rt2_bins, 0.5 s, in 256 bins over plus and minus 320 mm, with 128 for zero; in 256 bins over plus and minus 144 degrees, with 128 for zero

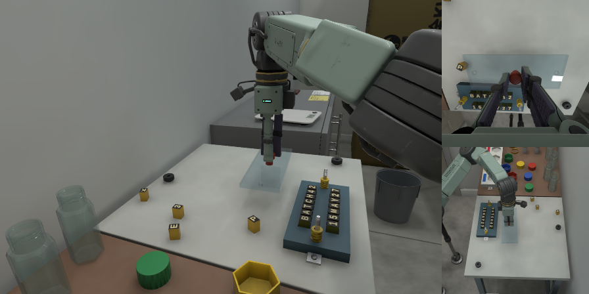R 610 94 101, 1 0 -100, 35 -94 0, 22. Base. Camera 319 585 332, 62 -70 -36, -76 -65 -5

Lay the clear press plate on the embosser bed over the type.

0 82 139 138 128 128 126 216 128 128 128
